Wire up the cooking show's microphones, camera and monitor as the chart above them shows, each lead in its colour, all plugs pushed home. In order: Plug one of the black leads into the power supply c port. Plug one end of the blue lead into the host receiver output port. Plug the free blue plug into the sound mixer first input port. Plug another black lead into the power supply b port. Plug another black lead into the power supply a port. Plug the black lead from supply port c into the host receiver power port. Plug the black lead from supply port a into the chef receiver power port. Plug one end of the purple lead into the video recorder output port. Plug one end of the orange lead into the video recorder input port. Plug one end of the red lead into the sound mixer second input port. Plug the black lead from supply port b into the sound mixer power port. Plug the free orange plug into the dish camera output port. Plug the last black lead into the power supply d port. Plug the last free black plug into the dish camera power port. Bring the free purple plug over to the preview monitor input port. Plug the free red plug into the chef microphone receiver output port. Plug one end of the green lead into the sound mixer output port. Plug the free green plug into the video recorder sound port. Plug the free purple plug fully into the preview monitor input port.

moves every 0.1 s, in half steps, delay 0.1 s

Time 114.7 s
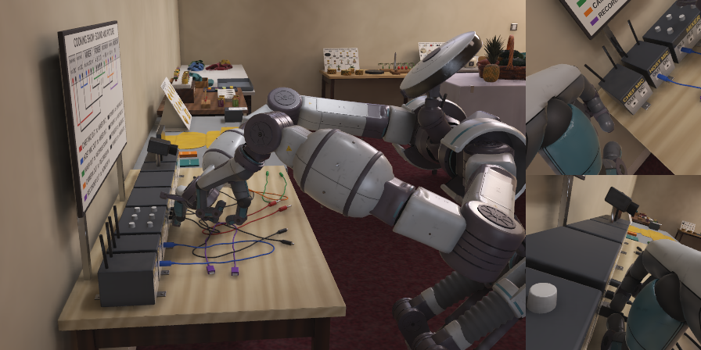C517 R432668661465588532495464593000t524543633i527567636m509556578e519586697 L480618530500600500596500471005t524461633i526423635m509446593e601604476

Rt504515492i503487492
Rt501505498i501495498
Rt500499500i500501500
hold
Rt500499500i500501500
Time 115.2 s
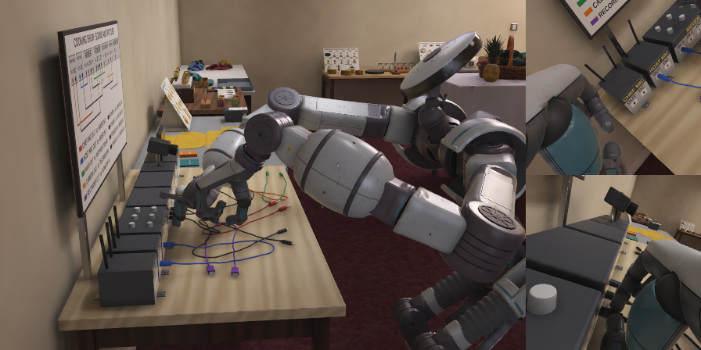C517 R433668661465588532496464593000t524542633i527568636m509556578e519586697 L480618530500600500596500471005t524461633i526423635m509446593e601604476

Rt500499500i500501500
Rt500497500i500503500
Rt500494500i499508499m500499504
Ri499508499m500499507
Rt500498500m500501509
Rt500502500i500501500m500500508
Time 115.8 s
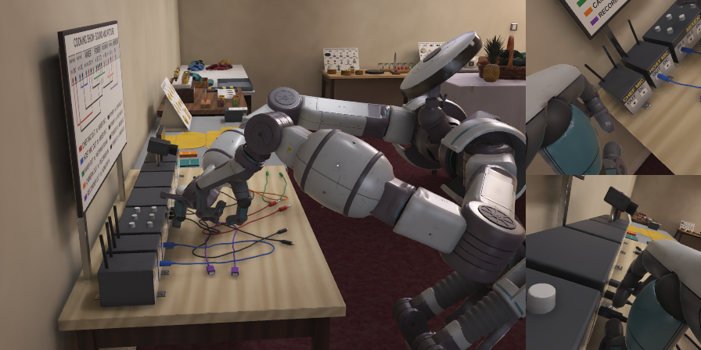C517 R433668661465588532496464593009t524536633i526577635m509555583e519586697 L480618530500600500596500471005t524461633i526423635m509446593e601604476

Rt500503500m500500507
Rt500503500m500499505
hold
hold
R507482493 L504508519502502499500t500504500i500496500
R516464488 L509516543504506499500t499505500i499495500
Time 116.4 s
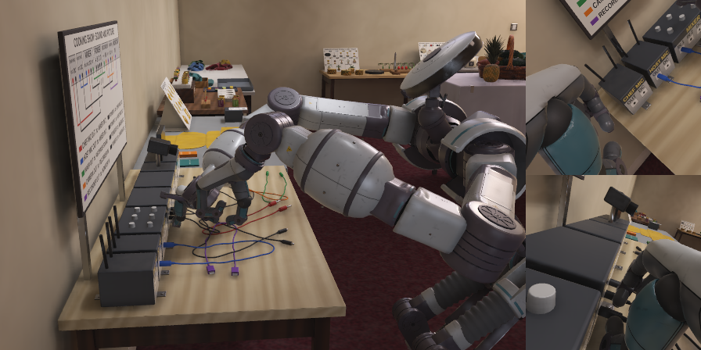C517 R433668661465588532496464593005t524540633i527577635m509554592e519586697 L480618530500600500596500471005t524461633i526423635m509446593e601604476

R531442485500498500500 L516526570506510498500
R541436492500496500500 L522530585508514497500t500502500e489510505
R542430507498486497500 L524534598508516497500e487510507
R537436527495474494500 L522534602508516497500e480512510
R529444543494466492500 L524538604509516496500e477518512
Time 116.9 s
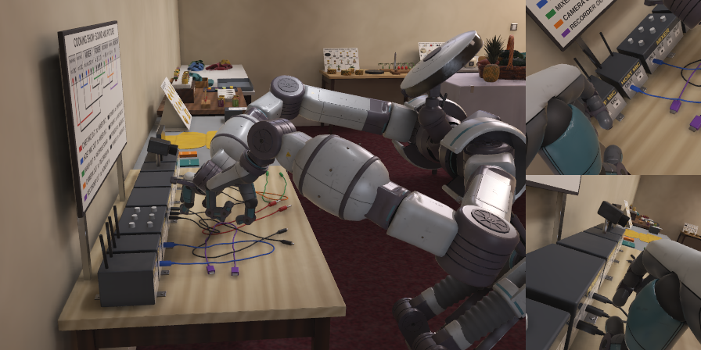C517 R440654658463588530491465593005t524540633i527577635m509554592e522575703 L484625547502600505593500462013t524465633i526418635m509446593e599607477

R521456549494464492500 L522536605511516495500e471520514
R515464548495464489500 L522532602509514496500e467518516
R515472548496462488500 L524534604509514496500e462520520
R514470547496462491500e546478608 L522532602509516496500e462520523
R515474548496462491500e547506616 L524534604510516493500e458522528
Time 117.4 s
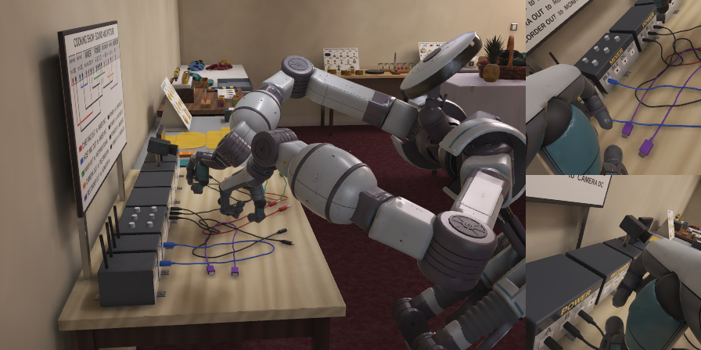C517 R446643669463592514459470586005t524540633i527577635m509554592e531562730 L491634575506599511587500450013t524465633i526418635m509446593e591611481

R515478548497462490500e549526618 L522534605508516494500e455524530
R514484549497462490500e550540617 L522536605508516494500e454526531
R512482548497462490500e556530605 L521534604508516494500e451526535
R512482548497462490500 L522532602510516493500e451526538
R514480547500462490500e561518587 L525536603508516494500
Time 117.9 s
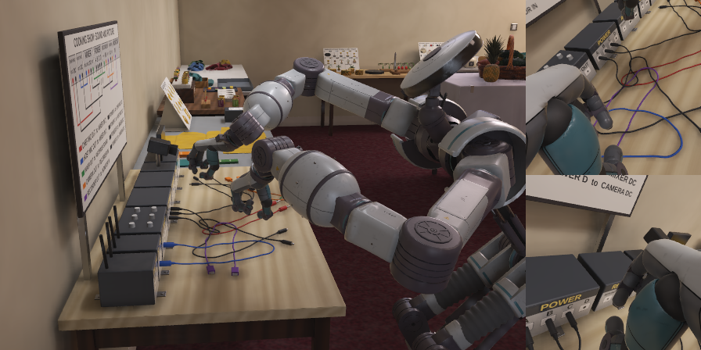C517 R450638681469595501430477568005t524540633i527577635m509554592e544567758 L497642602514598517578500438013t524465633i526418635m509446593e579617489

R514480547500462490500e560536585 L524538601508514494500
R512482548500462490500e559538578 L521542601508514494500
R512484548500462490500 L520548599508514494500
R511480546501462492500 L519548590506514495500
R512480543503462490500 L516542577506512495500
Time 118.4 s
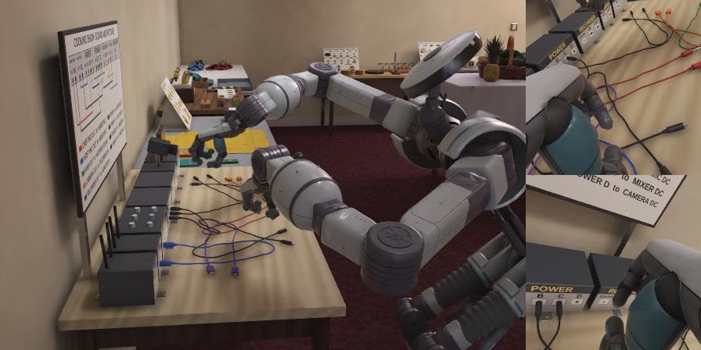C517 R454633692479598493410483540005t524540633i527577635m509554592e559573778 L504653628522595521569500428013t524465633i526418635m509446593e566625501

R513480542503462490500e548526546 L514532557505508496500
R512482543503462490500e543534543 L510524537503504498500
R513482545504462492500 L504512519502502499500
R512480543506462491500
R513482542506462491500
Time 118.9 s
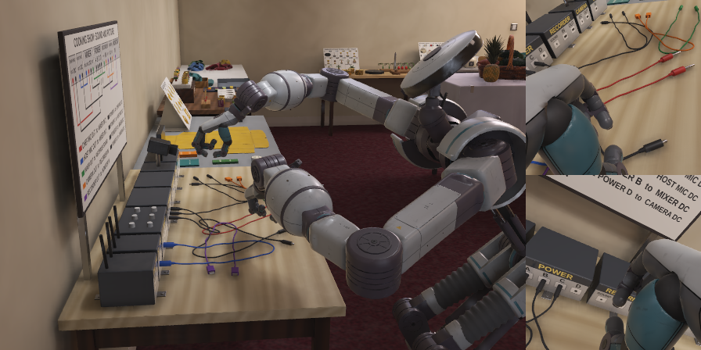C517 R458627703489599492401490506005t524540633i527577635m509554592e571579789 L507660642526594522564500423013t524465633i526418635m509446593e560631509

R512480541507462493500
R513480542507462493500
R513478542507464493500
R513478538506466495500
R511480532506470495500
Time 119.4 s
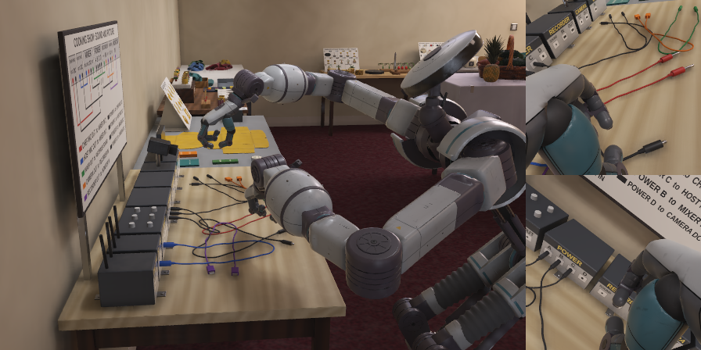C517 R462622714498600496404497472005t524540633i527577635m509554592e578581794 L507660642526594522564500423013t524465633i526418635m509446593e560632509

R508486524505476496500
R505490516503484498500
R503498508502492499500
hold
R500500500
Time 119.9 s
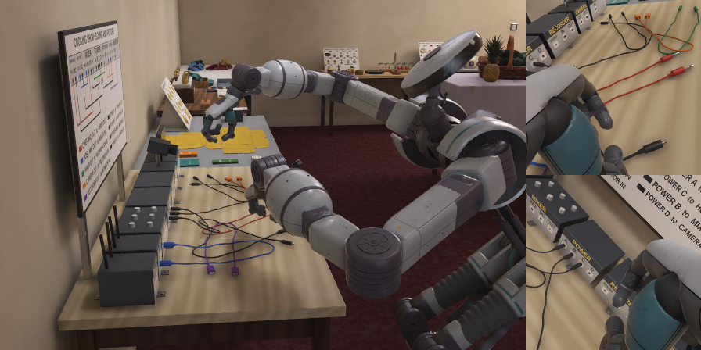C517 R464619720500600500411499455005t524540633i527577635m509554592e580582795 L507660642526594522564500423013t524465633i526418635m509446593e560632509

hold
L501502502
L510512507500498500500
L522524516500496500500
L532534524500496500500
L536538529500494500500
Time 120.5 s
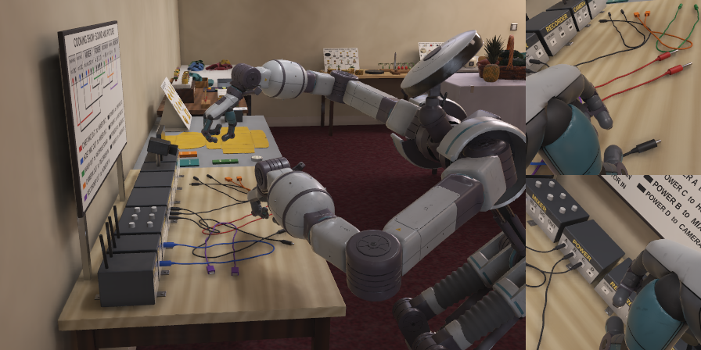C517 R464619720500600500411500455005t524540633i527577635m509554592e580582795 L510663644526594523566500425013t524465633i526418635m509446593e561633509

L533542525500494500500e502516503
L527542520500494500500
L517536513
L507532507
L501528502
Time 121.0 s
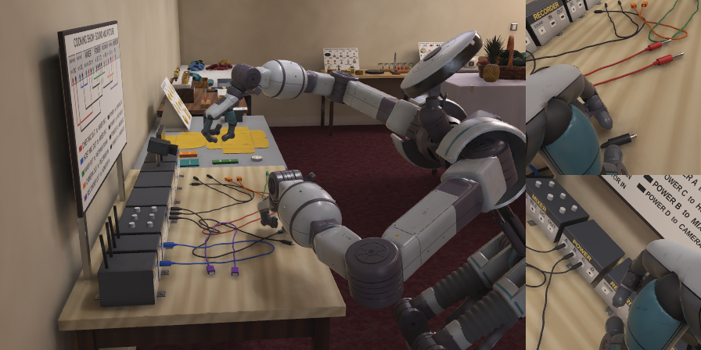C517 R464619720500600500411500455005t524540633i527577635m509554592e580582795 L516673649525594523569500427013t524465633i526418635m509446593e562638511

L500522500
L500514500
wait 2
L500506500
Lt499499501i500501501
Lt499496501i500504501
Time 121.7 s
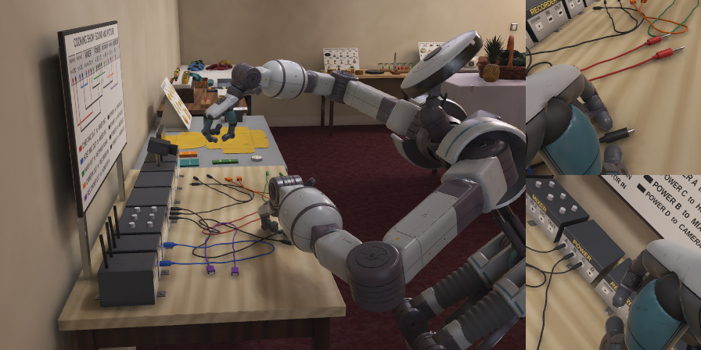C517 R464619720500600500411500455005t524540633i527577635m509554592e580582795 L517677650525594524569500427012t525465632i526418635m509446593e562640511

hold
Li501505500
Li501505500
Lt500498500i501505500
Li501505500
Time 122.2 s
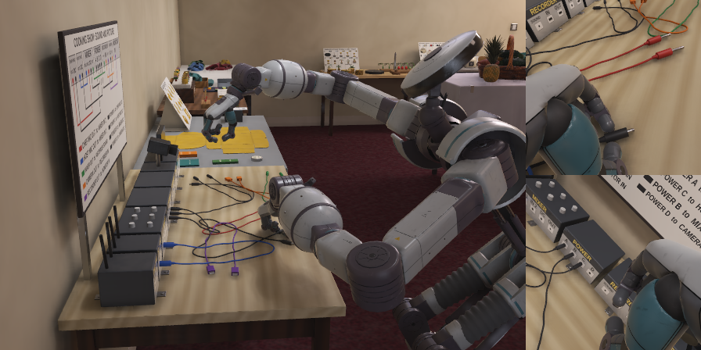C517 R464619719500600500411500455005t524540633i527577635m509554592e580582795 L517676649525594523569500427005t524461633i527425635m509446593e562640511

Lt499497501i500505500
Lt499497501i500505500
Lt499496501i500505500
Lt500498499i501503498
Lt501491496i502509494m500500497
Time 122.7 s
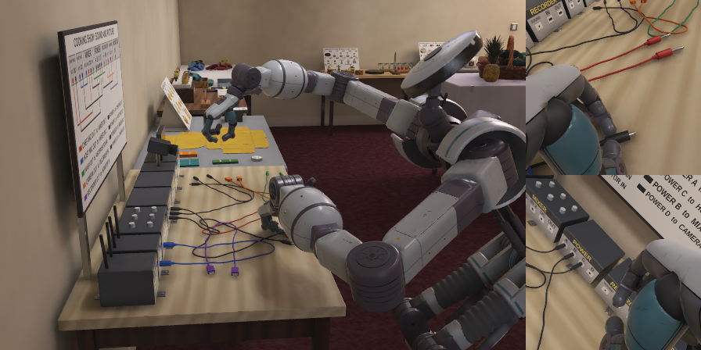C517 R465619719500600500411500455005t524540633i527577635m509554592e580582795 L517676649525594524569500427000t524459633i527431636m509446593e562640511

Lt502484492i503515490m500501496
Lt502482491i503517489
Lt502481491i503517490m500500496
L500498500t502480491m500500496
L500488500m500500496
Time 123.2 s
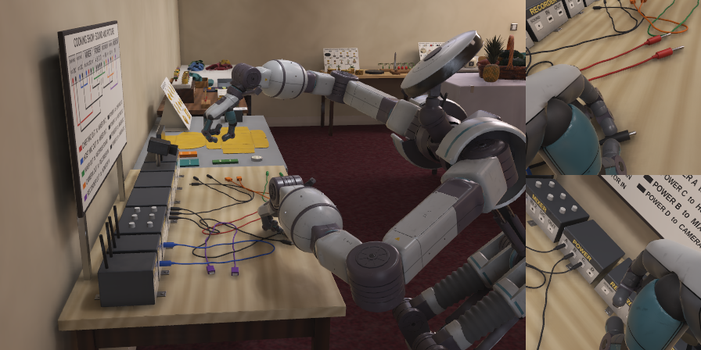C517 R464619720500600500411500455005t524540633i527577635m509554592e580582795 L517677650525594524569500427000t525458632i528433634m509446587e562640511

L497474500t502482492i503516491m500500496
L497464500t502487494i502513493m500500496
L500456500t502491496i502509496m500500496
L503456500t502492496i499507496m500500496
L500468500t503491495m500499497
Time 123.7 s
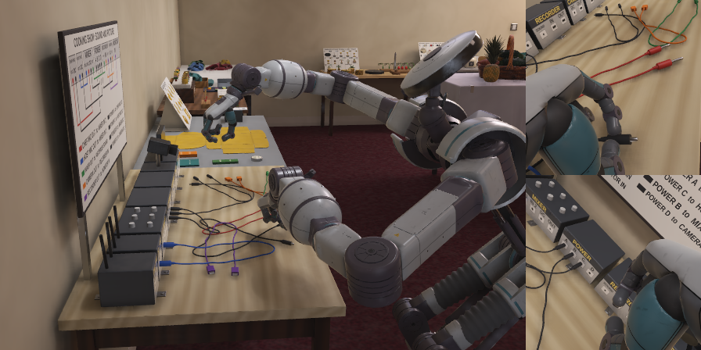C517 R464619720500600500411500455005t524540633i527577635m509554592e580582795 L517669649525594524569500427000t523457633i532434635m509446581e561637511

hold
Lm500498499
hold
L497500502
L481496511e485490513
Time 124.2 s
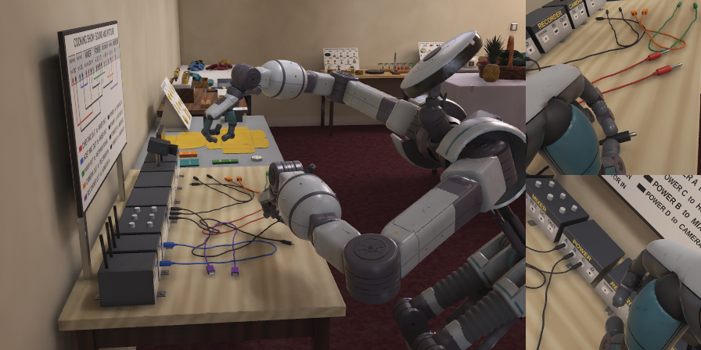C517 R464619720500600500411500455005t524540633i527577635m509554592e580582795 L516666649525594524569500427000t524457633i529433635m509444578e560636511

L460492519498500501500
L435488533497500502500
L416484541495500504500
L405482547496500505500t503489495i500509495
L402482549496500505500t504487494i501511494e447478573
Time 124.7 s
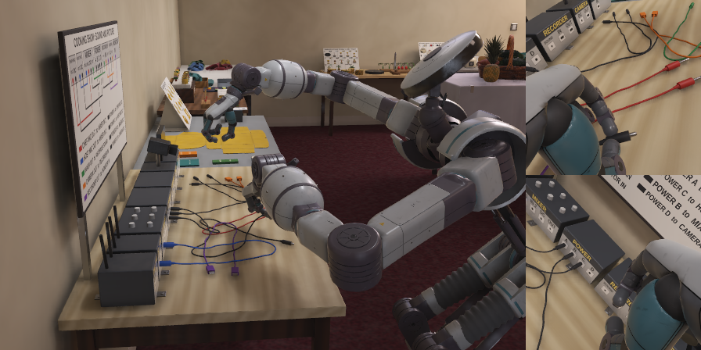C517 R464619720500600500411500455005t524540633i527577635m509554592e580582795 L502663657524595521568499427000t524457633i529433635m509444578e552633520

L402480549496500505500t504485492i502513492e450474574
L402480549495498506500t504483491i503514491e452474577
L401480547496498508500t503481490i503516490e456476579
L399482548496500508500t503481490i504517490e458474582
L399480548497500507500e462472587
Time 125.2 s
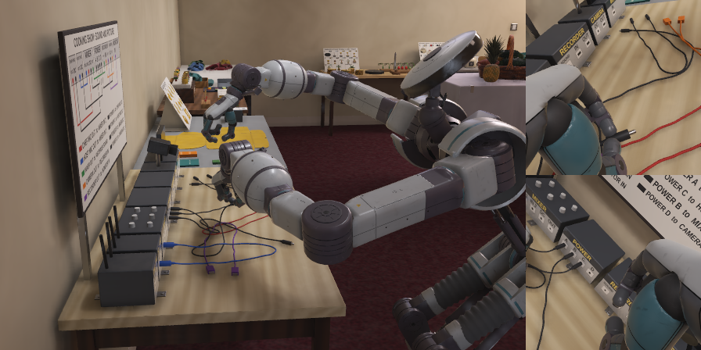C517 R464619720500600500411500455005t524540633i527577635m509554592e580582795 L476658669520596518568499427000t525457633i528433635m509444578e540627540

L401482547496498505500
L402476539497490507500
L407476525499482508500
L432474498501474509500
L460476472503466508500e502480476
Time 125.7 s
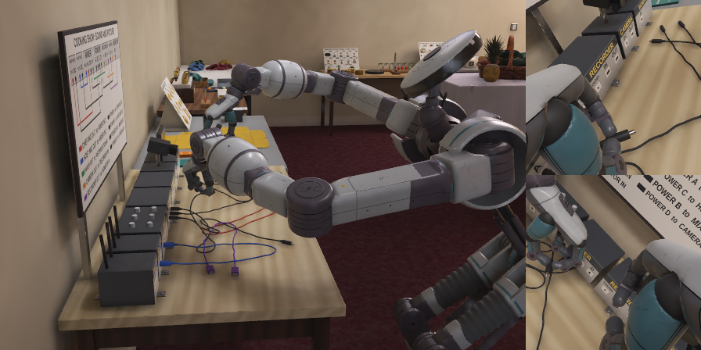C517 R464619720500600500411500455005t524540633i527577635m509554592e580582795 L451653679516597517574500432000t525457633i527433635m509444578e531620562

L486480453505460506500e510484443
L500482448505460506500
L506488446506462505500
L507490448505462504500
L507496448505462504500
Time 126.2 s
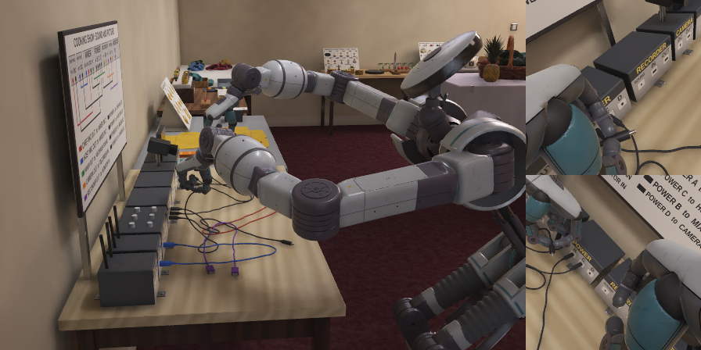C517 R464619720500600500411500455005t524540633i527577635m509554592e580582795 L448648667504597525592506461000t525457633i527433635m509444578e534617550

L505496449504462505500
L505498449504462505500
L506498451504462505500e514498468
L507502448502462506500
L507500448502462506500
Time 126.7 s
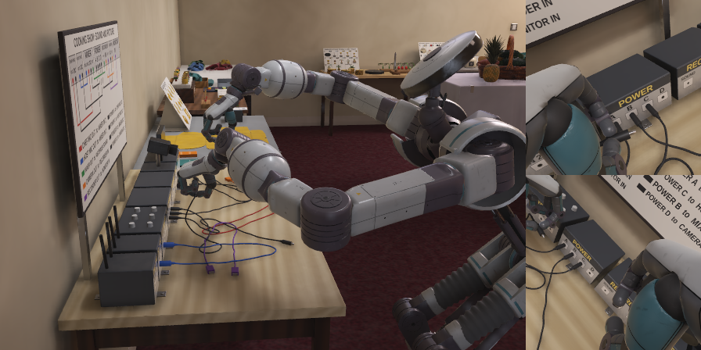C517 R464619720500600500411500455005t524540633i527577635m509554592e580582795 L449647654491595528599511495000t525457633i527433635m509444578e538619539

L506502451501462504500
L505502452501460504500
L506504451499460506500e506502488
L506502451499462506500e504498492
L506500451499462506500e502498496
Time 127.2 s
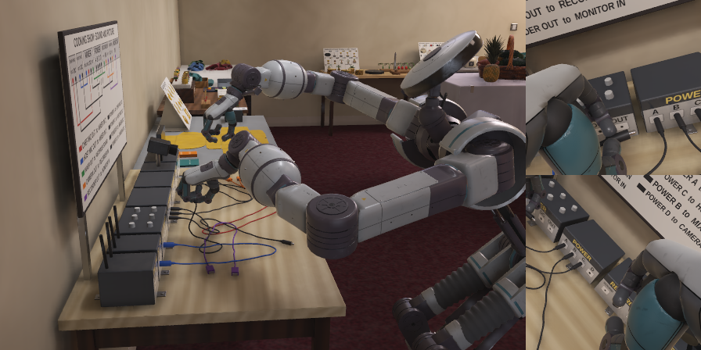C517 R464619720500600500411500455005t524540633i527577635m509554592e580582795 L450647641476594525594516529000t525457633i527433635m509444578e541621533

L506502451499462506500e500502500
L505504452496462505500e498502504
L505502452496460505500e496502508
L505500452496460505500e494498512
L506502454496462505500
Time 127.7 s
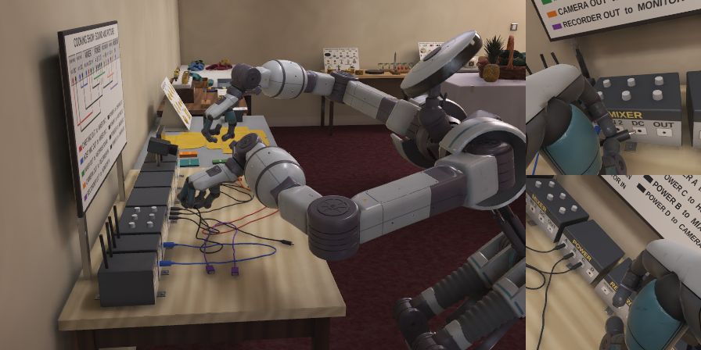C517 R464619720500600500411500455005t524540633i527577635m509554592e580582795 L451647628463592515578521559000t525457633i527433635m509444578e542621532

L506502454496462505500
L505504452495460504500
L503502453495460504500
L503504456495462504500e490498520
L503508456495462504500e490492517
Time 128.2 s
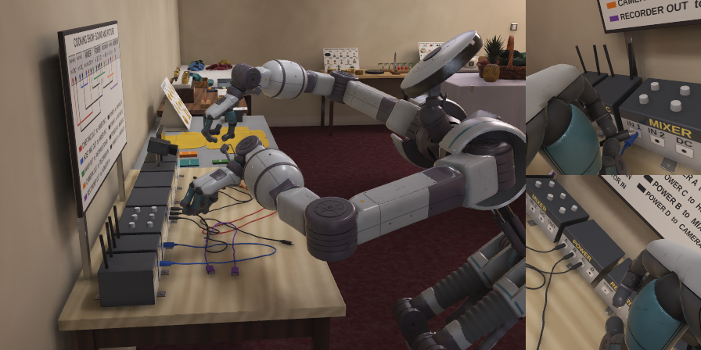C517 R464619720500600500411500455005t524540633i527577635m509554592e580582795 L452647615456590500552526581000t525457633i527433635m509444578e541623535

L502512459494464502500e487452512
L502520459494464502500e481398514
L503524456492462503500e480370520
L505532452494462502500e482384530
L503536453496462501500e485408538
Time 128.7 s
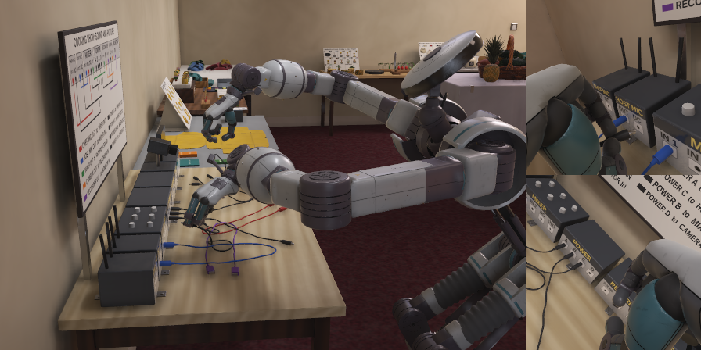C517 R464619720500600500411500455005t524540633i527577635m509554592e580582795 L453652603455587481522532592000t525457633i527433636m509444578e538607538

L501538454496462501500e486434542
L501534460494466499500e488454541
L502528469496474498500e489474535
L502518479497482500500e492486526
L502510489499488498500e496492515
